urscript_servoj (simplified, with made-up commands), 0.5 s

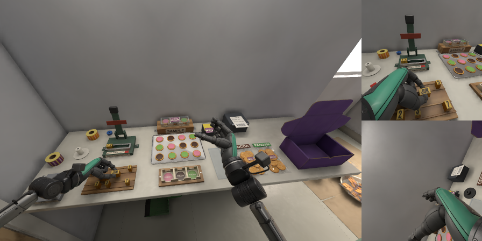R joints -22 14 -9 132 -36 -14 144, 455 -142 274, 71 68 17, 70 -71 -9, 96, tips 15 -12 123, 21 106 124, 4 106 125, -13 107 122, -28 104 102. L joints -1 60 -23 105 63 -25 39, 457 243 46, 9 -60 -80, -99 -14 0, 5, tips 15 -32 124, 16 -60 125, 6 -44 70, -10 -40 61, -21 -39 56. Torso joints 326. Base. Camera 109 -9 594, 77 -9 -63, -11 -99 1
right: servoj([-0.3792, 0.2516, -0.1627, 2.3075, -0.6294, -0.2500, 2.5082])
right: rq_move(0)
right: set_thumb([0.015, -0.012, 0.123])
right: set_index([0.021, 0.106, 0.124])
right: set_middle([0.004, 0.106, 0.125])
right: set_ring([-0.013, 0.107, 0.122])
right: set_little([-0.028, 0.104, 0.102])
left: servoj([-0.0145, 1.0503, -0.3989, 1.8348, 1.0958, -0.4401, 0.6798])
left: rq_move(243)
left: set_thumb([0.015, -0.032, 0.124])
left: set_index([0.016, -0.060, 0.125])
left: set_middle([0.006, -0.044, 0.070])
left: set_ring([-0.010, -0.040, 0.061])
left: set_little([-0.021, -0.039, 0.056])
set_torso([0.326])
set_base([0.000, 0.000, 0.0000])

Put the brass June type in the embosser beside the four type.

right: servoj([-0.3782, 0.2520, -0.1627, 2.3064, -0.6289, -0.2502, 2.5084])
left: servoj([0.2788, 0.9733, -0.4541, 1.6512, 1.3108, -0.6263, 0.4544])
left: rq_move(255)
left: set_thumb([0.016, -0.046, 0.120])
left: set_index([0.018, -0.047, 0.120])
left: set_middle([0.006, -0.044, 0.066])
left: set_ring([-0.010, -0.041, 0.058])
left: set_little([-0.021, -0.040, 0.052])
